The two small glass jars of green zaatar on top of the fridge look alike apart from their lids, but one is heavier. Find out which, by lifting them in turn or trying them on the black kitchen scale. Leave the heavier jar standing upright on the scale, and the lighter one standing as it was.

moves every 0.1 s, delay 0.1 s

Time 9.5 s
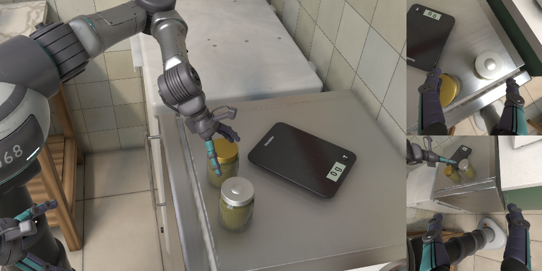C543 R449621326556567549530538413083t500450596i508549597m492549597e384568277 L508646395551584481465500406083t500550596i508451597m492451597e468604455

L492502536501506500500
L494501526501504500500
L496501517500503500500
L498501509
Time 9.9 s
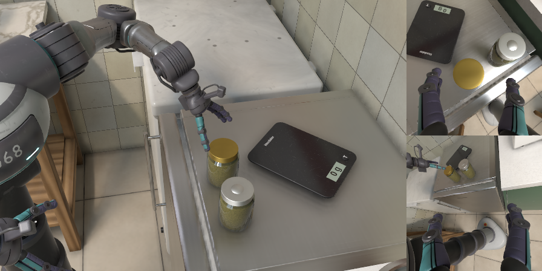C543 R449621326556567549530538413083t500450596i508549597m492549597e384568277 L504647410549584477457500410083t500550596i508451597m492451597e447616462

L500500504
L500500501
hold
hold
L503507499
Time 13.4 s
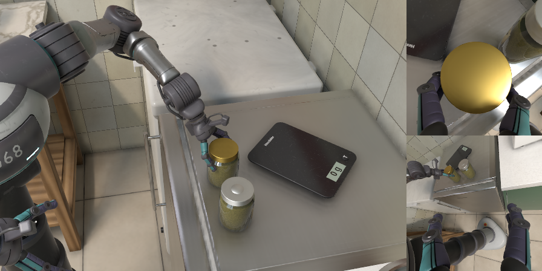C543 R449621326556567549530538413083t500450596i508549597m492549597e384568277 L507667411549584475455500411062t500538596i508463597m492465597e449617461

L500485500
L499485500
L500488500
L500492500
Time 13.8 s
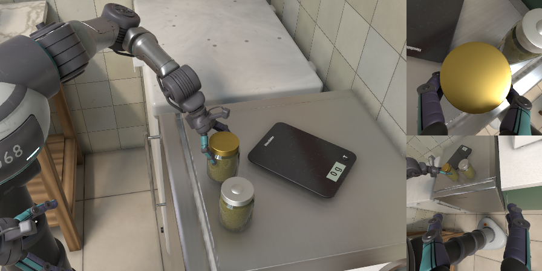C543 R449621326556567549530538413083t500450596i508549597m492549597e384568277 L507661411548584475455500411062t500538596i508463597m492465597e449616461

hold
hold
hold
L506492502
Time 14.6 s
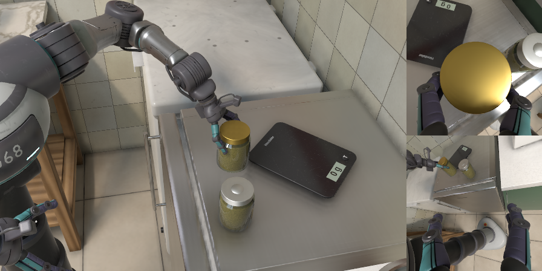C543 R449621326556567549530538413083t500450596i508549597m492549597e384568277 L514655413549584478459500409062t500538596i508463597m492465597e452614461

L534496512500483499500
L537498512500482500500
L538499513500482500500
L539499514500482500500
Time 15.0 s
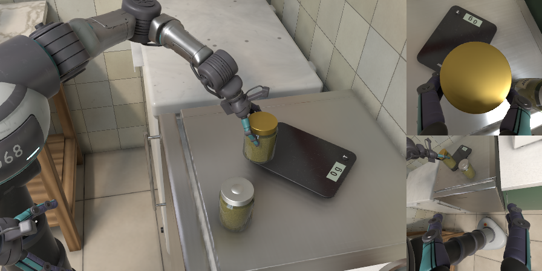C543 R449621326556567549530538413083t500450596i508549597m492549597e384568277 L530654419554584491483500401062t500538596i508463597m492465597e462609458

L538499514500481500500
L533499511500482500500
L527501509501483500500
L521508508500489499500
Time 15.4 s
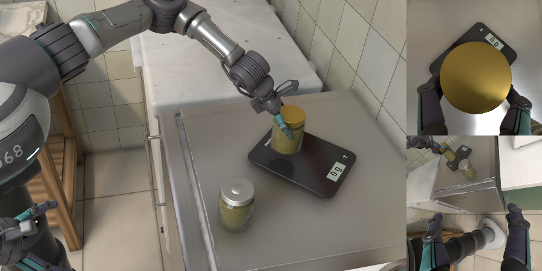C543 R449621326556567549530538413083t500450596i508549597m492549597e384568277 L545654425554584506511500401062t500538596i508463597m492465597e476597449

L517515506500495499500
L510517504500498500500
L504514501
L500507500
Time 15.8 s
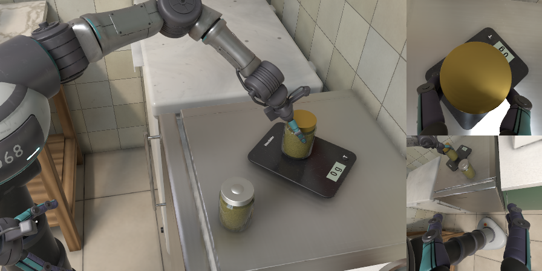C543 R449621326556567549530538413083t500450596i508549597m492549597e384568277 L551661427553584510519500402062t500538596i508463597m492465597e484595439

L499501500
hold
hold
L500501501t500478499i500518499m500518499
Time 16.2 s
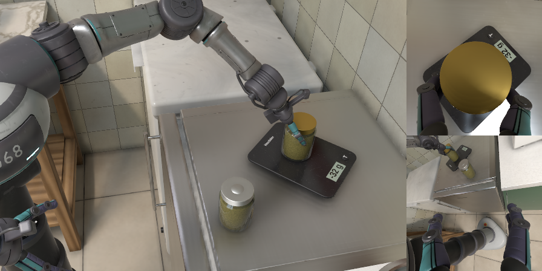C543 R449621326556567549530538413083t500450596i508549597m492549597e384568277 L552662427554584510519500402062t500538596i508463597m492465597e485596438

Lt500499500i500500501m500500501
Lt500501500i500499500m500499500
hold
Lt500501500i500499500m500501500
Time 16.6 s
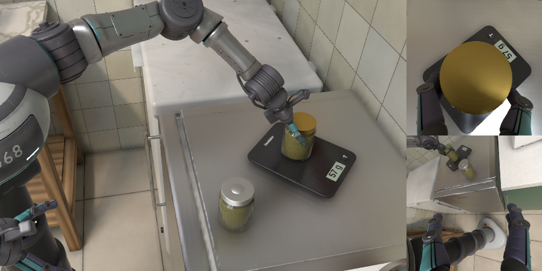C543 R449621326556567549530538413083t500450596i508549597m492549597e384568277 L552662427554584510519500402067t500540596i508461597m492463597e485596438

Lm500499500
Lt500504500i500495500m500495500
Lt500508500i500492500m500491500
Lt500510500i500491500m500489500
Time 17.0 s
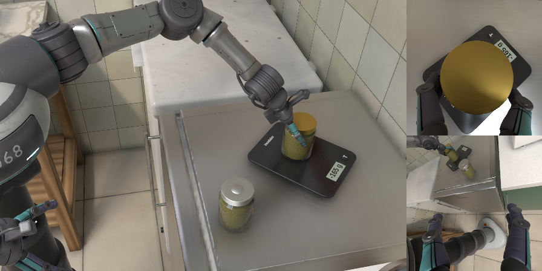C543 R449621326556567549530538413083t500450596i508549597m492549597e384568277 L552663427554584510519500402072t500542596i508459597m492460597e485596438

Lt500507500
Lt500503500
hold
L499495499
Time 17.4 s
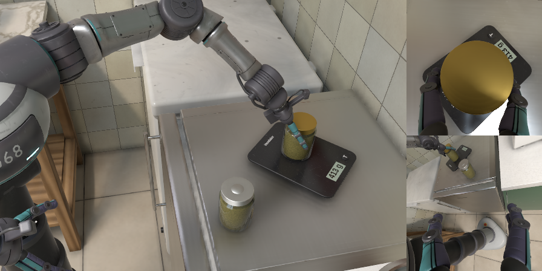C543 R449621326556567549530538413083t500450596i508549597m492549597e384568277 L552663427554584510519500402083t500551596i508451597m492450597e485596438

L497486499
L494476499
L490465498
L483461497
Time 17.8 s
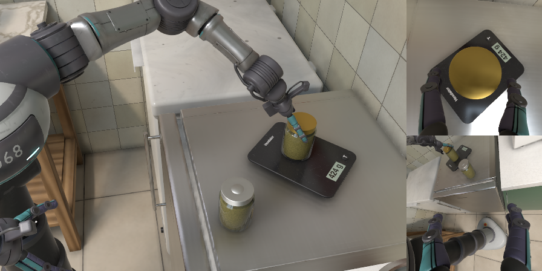C543 R449621326556567549530538413083t500450596i508549597m492549597e384568277 L550655427554584510519500402083t500551596i508451597m492450597e482594441

L476462496
L474467495
L476474496
L480482497
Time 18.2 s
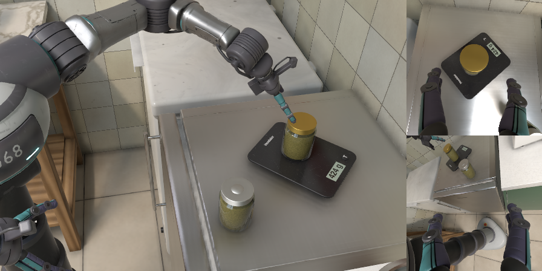C543 R449621326556567549530538413083t500450596i508549597m492549597e384568277 L540640425554584510519500402083t500551596i508451597m492451597e472599452

L485488497
L491492498
hold
hold
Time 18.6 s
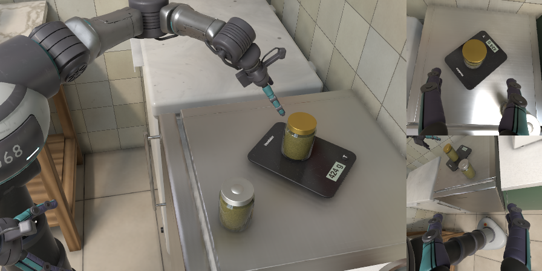C543 R449621326556567549530538413083t500450596i508549597m492549597e384568277 L534635424554584510519500402083t500551596i508451597m492451597e469605454

hold
hold
L499500500
hold
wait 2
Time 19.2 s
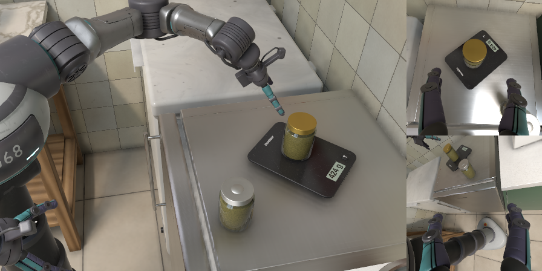C543 R449621326556567549530538413083t500450596i508549597m492549597e384568277 L534635424554584510519500402083t500551596i508451597m492451597e468605454

hold
hold
hold
hold
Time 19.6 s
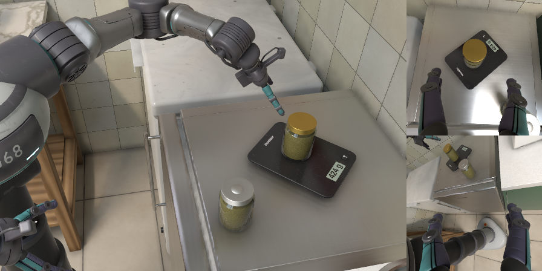C543 R449621326556567549530538413083t500450596i508549597m492549597e384568277 L534635424554584510519500402083t500551596i508451597m492451597e468605454

hold
hold
hold
hold
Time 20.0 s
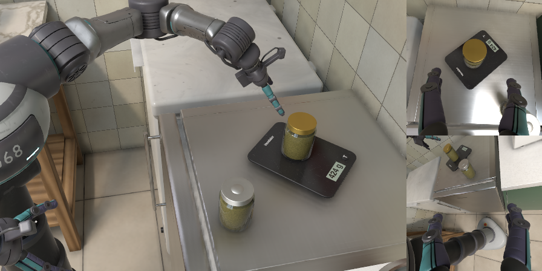C543 R449621326556567549530538413083t500450596i508549597m492549597e384568277 L534635424554584510519500402083t500551596i508451597m492451597e468605454

done
